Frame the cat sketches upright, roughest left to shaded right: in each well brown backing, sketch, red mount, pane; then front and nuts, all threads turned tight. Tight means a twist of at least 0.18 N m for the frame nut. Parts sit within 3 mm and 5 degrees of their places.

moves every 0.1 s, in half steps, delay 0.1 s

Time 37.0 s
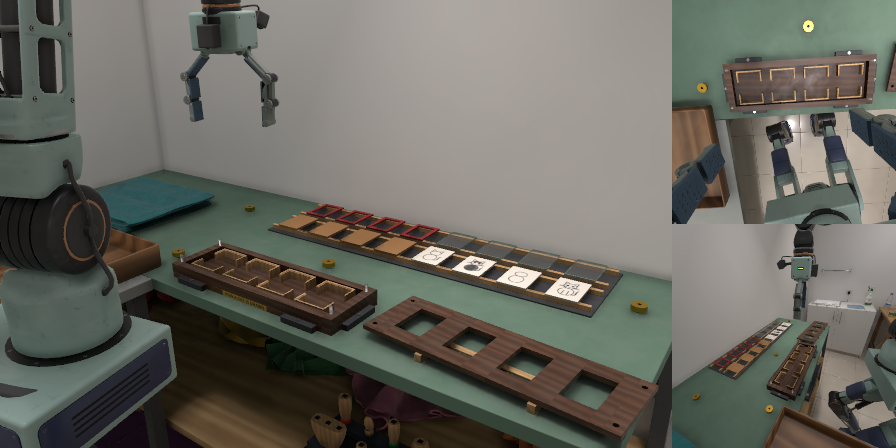C519 R456545518500600499590500455138e419467439

hold
B501498497
B503491489
B506483479
B508476470
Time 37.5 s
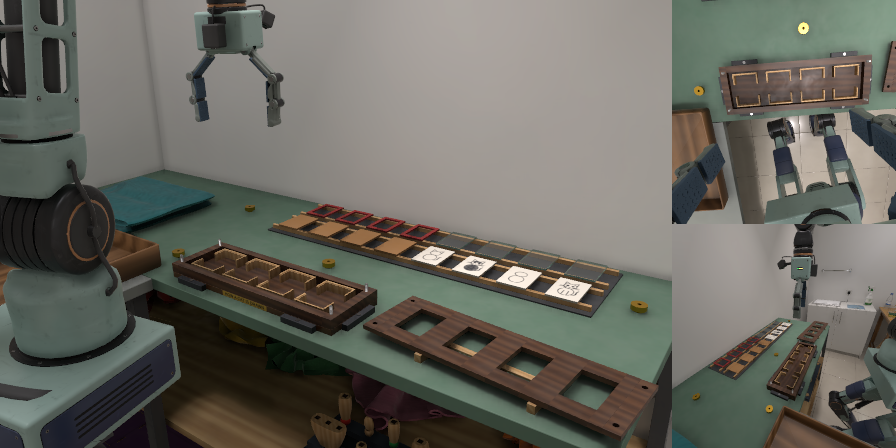C519 R461545516500600499589500454138e421467438

B510472464
B510469462
B510470463
B509474467
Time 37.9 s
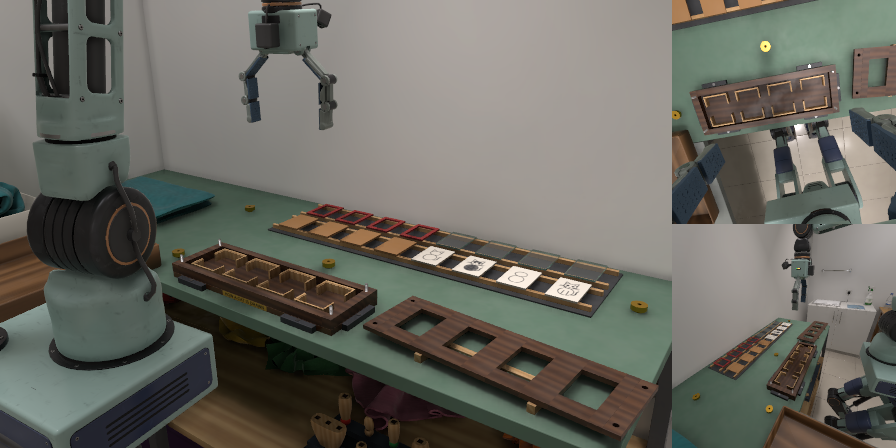C519 R484545508500600499583500444138e435467435

B507480474
B504487483
B502494493
hold
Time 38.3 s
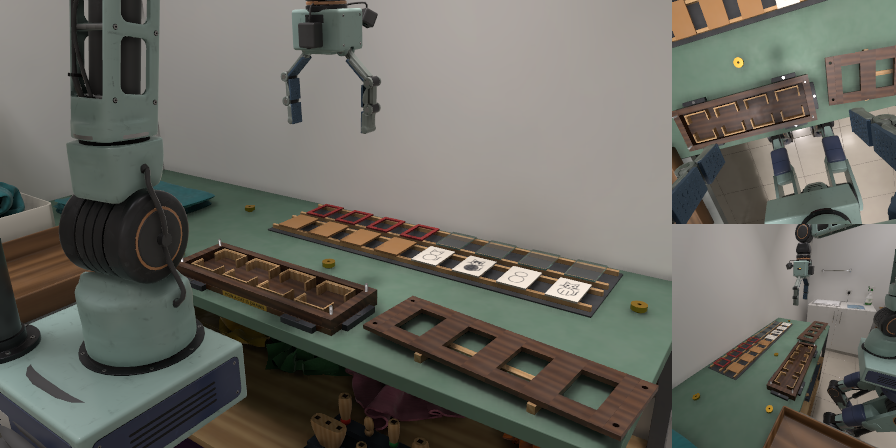C519 R499545502499600499579500438138e447467432

hold
hold
hold
hold
R500504500
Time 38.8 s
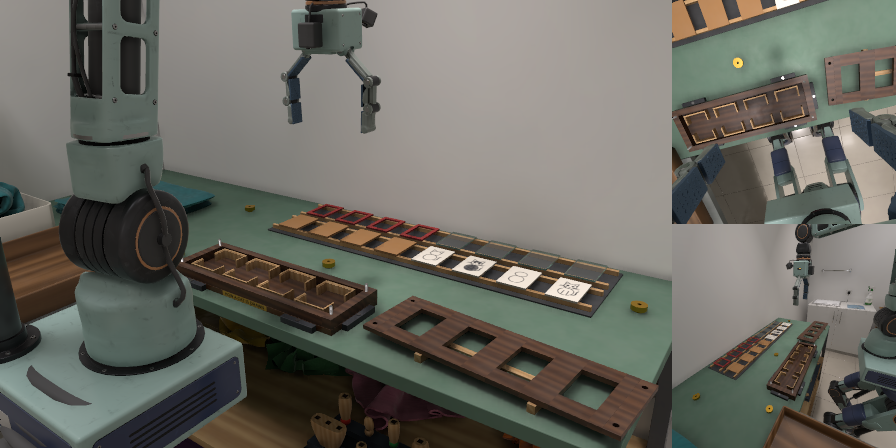C519 R498545502500600499579500439138e447467432

R500518500e500518500
R500532500e500536500
R500538500e500542500
R500530500e500534500
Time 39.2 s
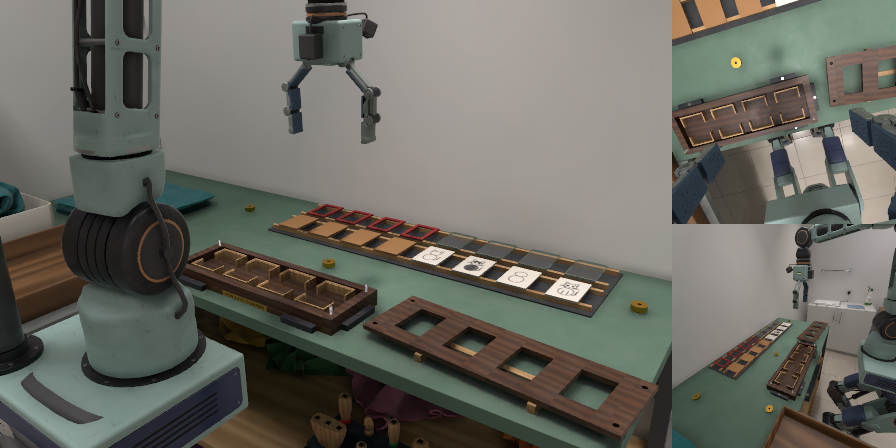C519 R499550502500600499579500438138e447470432

R500516500e500518500
hold
hold
R500502500
hold
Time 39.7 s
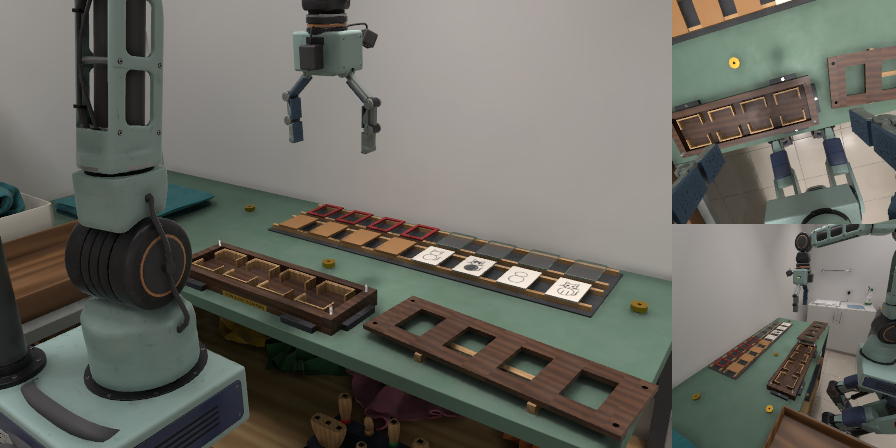C519 R499553502500600499579500438138e447475432

R500502500500500500460
R497506512500500500460
R492516529500500500460
R487528553500500500460
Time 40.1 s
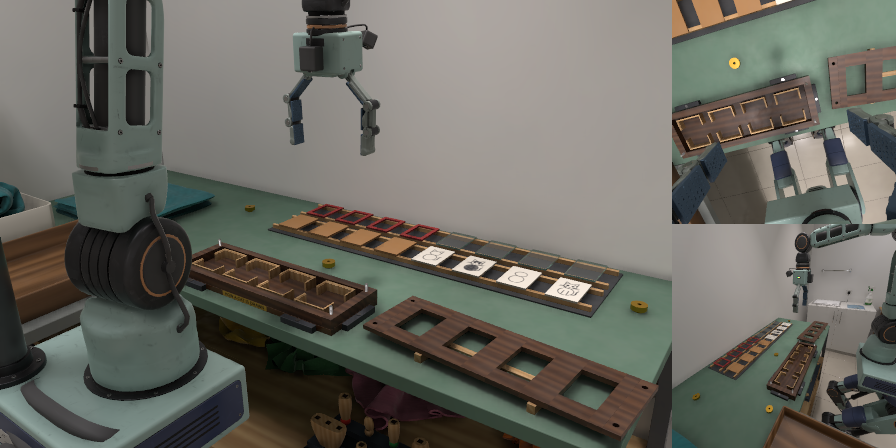C519 R499553502500600499579500438135e447475433

R481538572500500500460
R480544585503500499466
R479548587
R477546586
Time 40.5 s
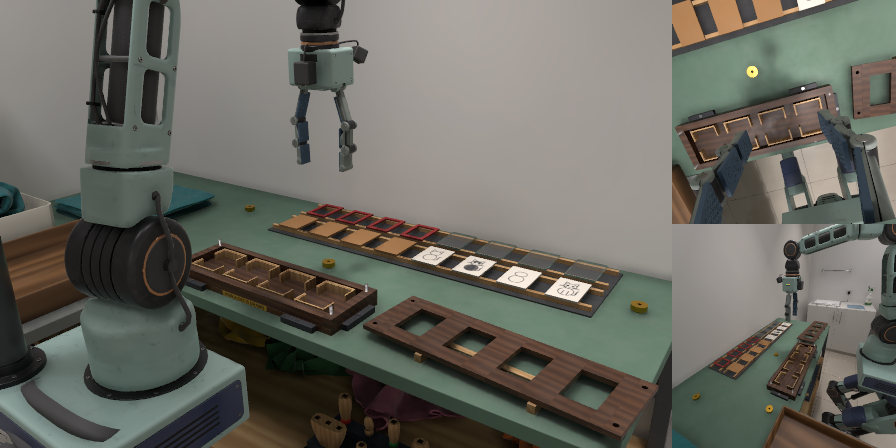C519 R495561517500600499579500438075e451477443

R478546588503500499500
R477546590
R478548588505500498500
R476548588
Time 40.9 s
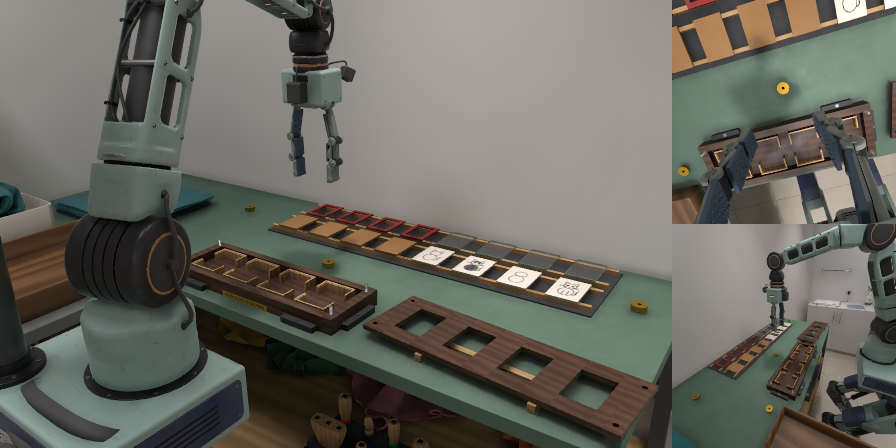C519 R490571537500600500579500438070e454483458

R477546586
R478546588503500499500
R478548588
R478548588505500498500
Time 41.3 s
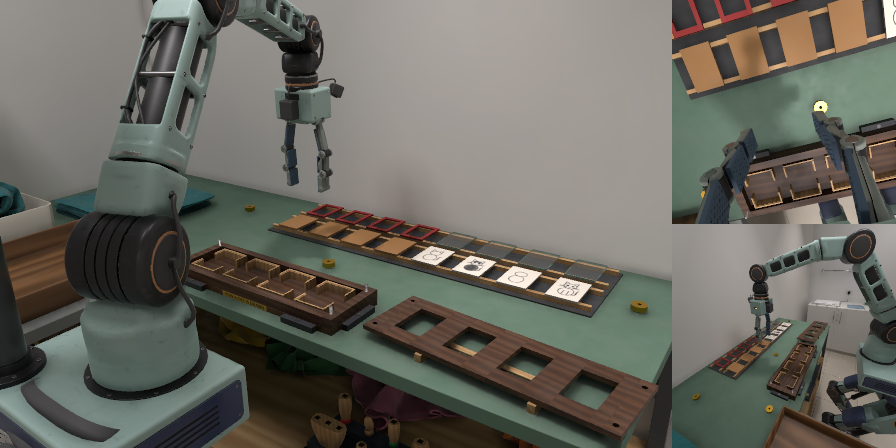C519 R485582556501600501579499438070e456493474

R478546588
R479546587
R480550585
R479554580
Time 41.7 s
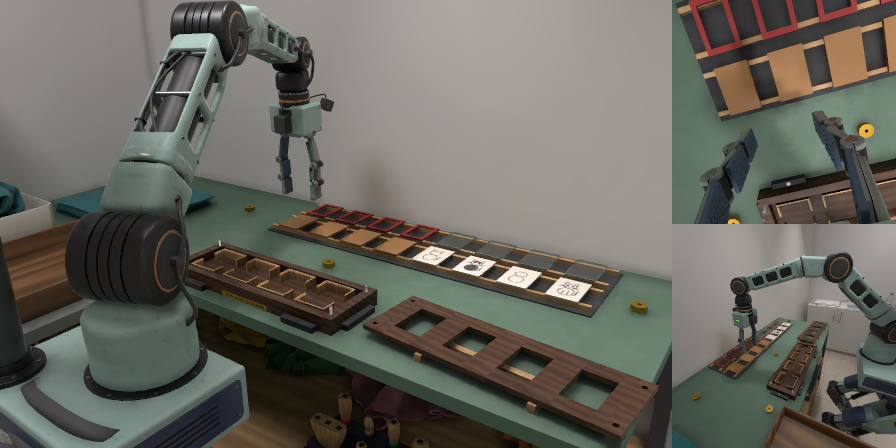C519 R480592575502600502579500438070e456508490

R480556574504500500500
R487550557
R494538534
R498522516
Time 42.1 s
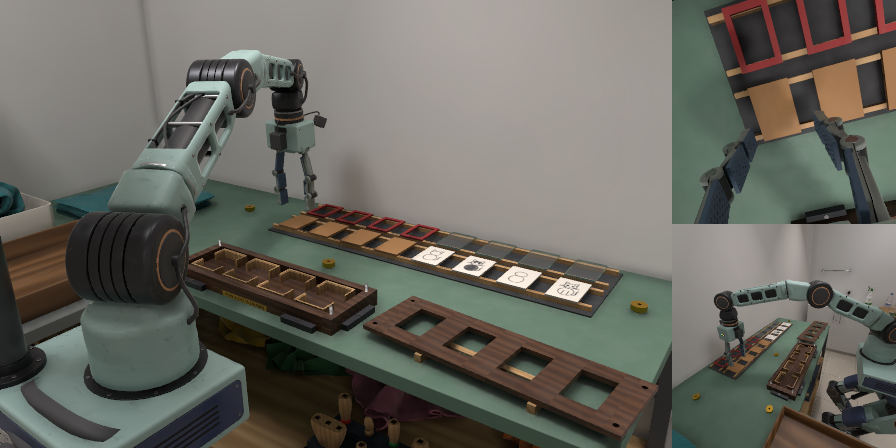C519 R476604591503600503579500438070e456529503

R498508506
R499500502
hold
hold
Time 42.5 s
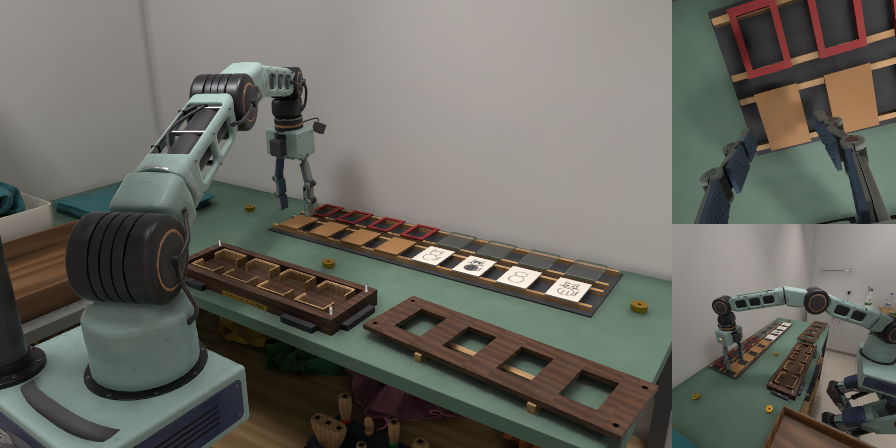C519 R476607593503600504579500438070e456533504

R503504503
R508510508498500499500
R507520505
R504526502
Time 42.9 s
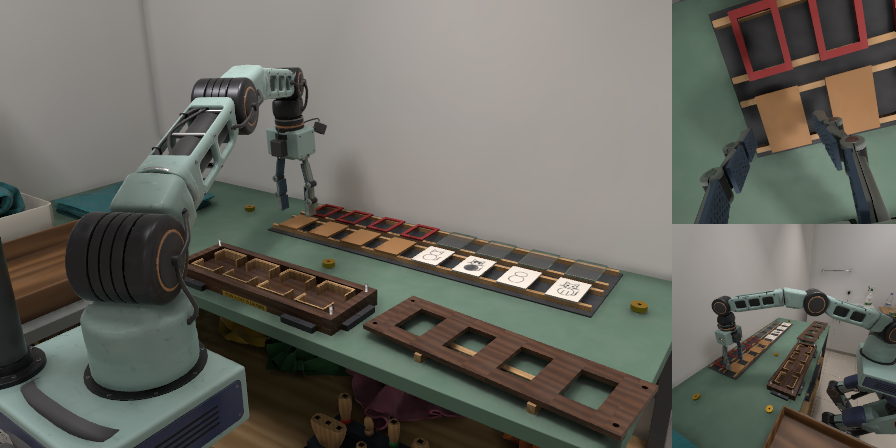C519 R477608594503600504579500438070e456536505

R500522500
R499522502
R499516502
R500510500
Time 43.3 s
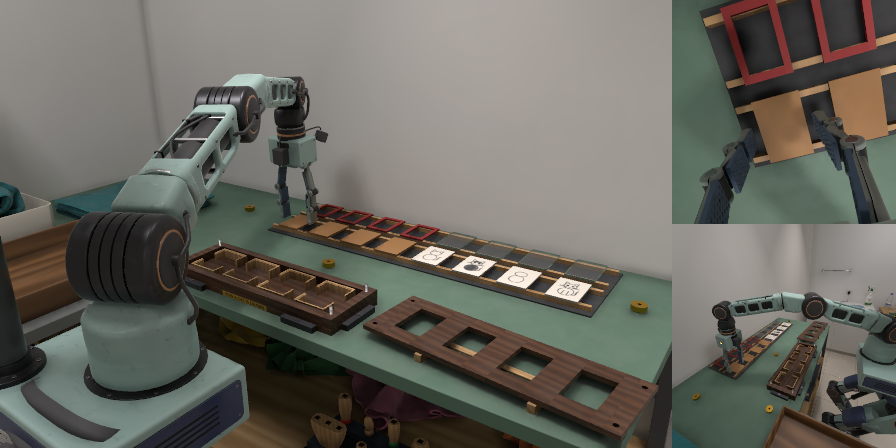C519 R477613594503600503579500438070e457538506

R500504500
hold
R500500500500500500481
hold
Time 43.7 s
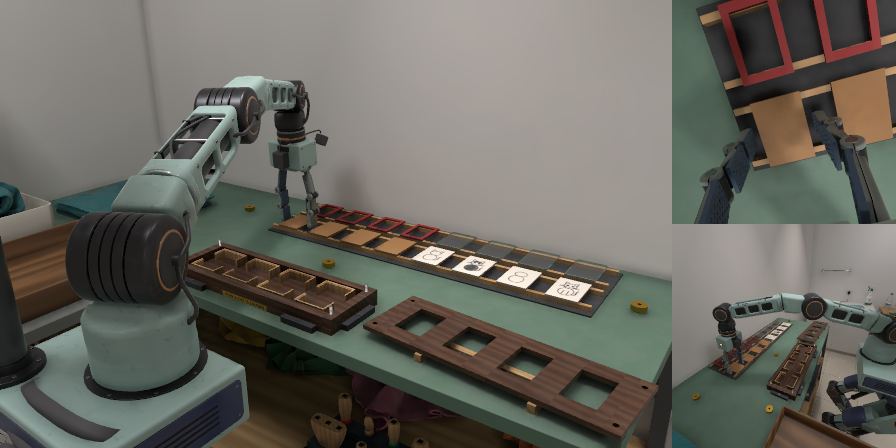C519 R477615594503600503579500438070e457539506

hold
hold
R500500500500500500492
R499486497
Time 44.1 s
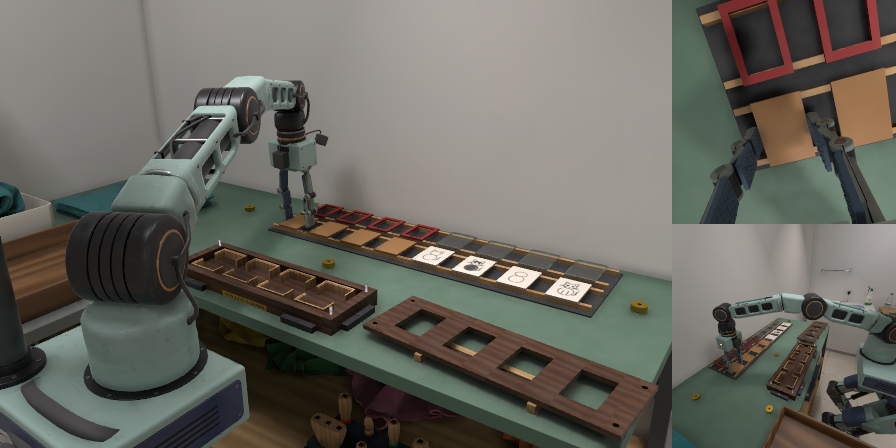C519 R477615594503600503579500438055e457539506

R497464497
R486452481
R474454459
R464456441
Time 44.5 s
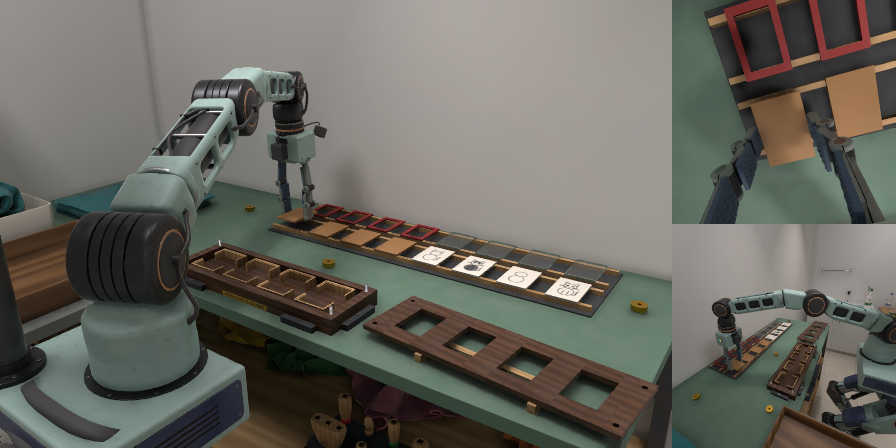C519 R476609592503600503579500438055e456532504

R454468424
R448482411
R444492405
R444498407
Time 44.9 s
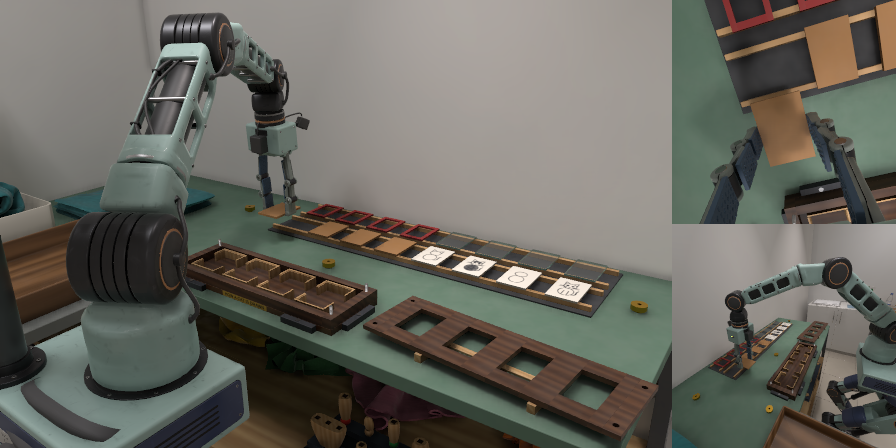C519 R468602579503600504579500438055e450507490

R444502407
R444502407
R444500407
R445502408
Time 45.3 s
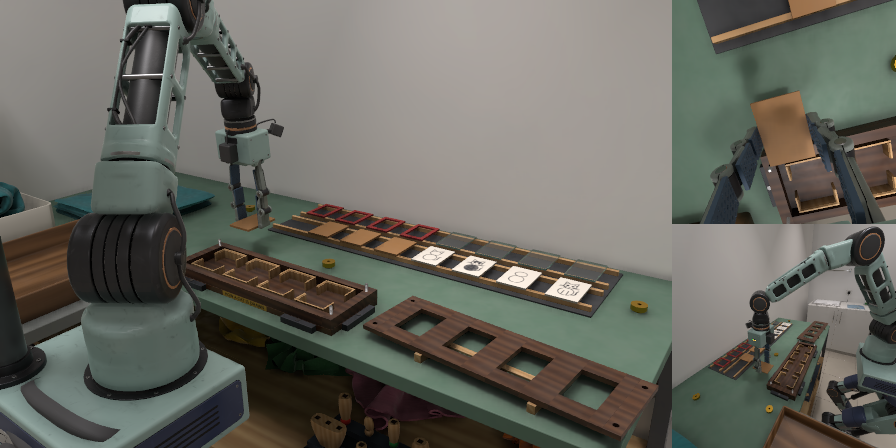C519 R454601556503600505579500438055e444492475

R448510413
R456520425500498500500
R472528453
R487530479
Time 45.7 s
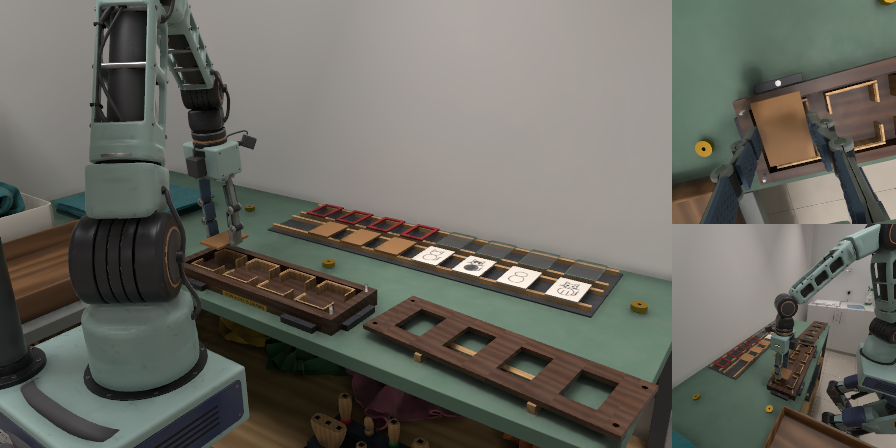C519 R443603538504600505579500439055e439484462

R498520495
hold
hold
hold
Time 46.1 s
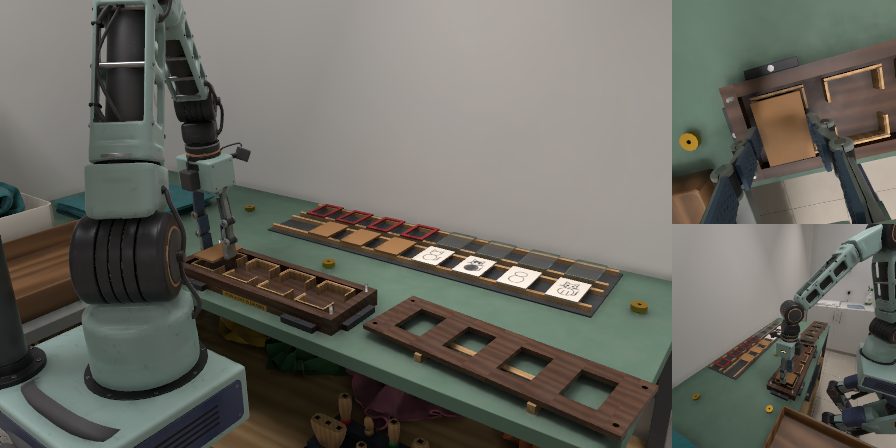C519 R441607535503600504579500439055e439484462

hold
R500500500
R500504500497502501500
R500508500
R502510501
R501510498
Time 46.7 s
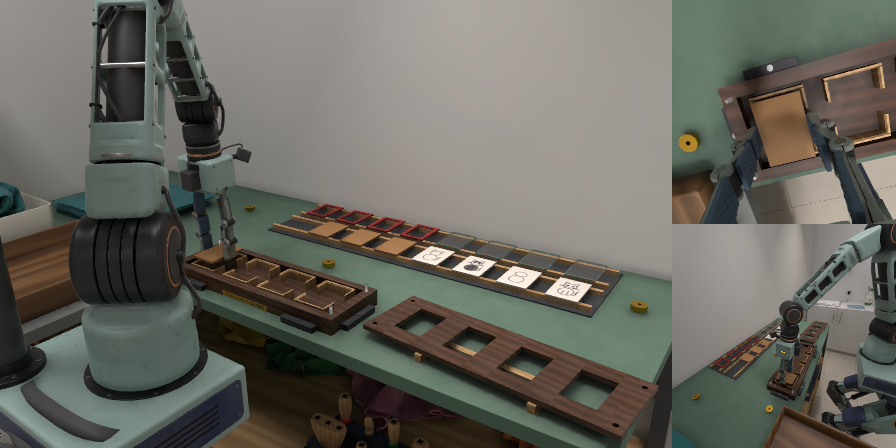C519 R441608535503600503579500438055e439484463

R501510498
R500510500
R500510500
R500508500
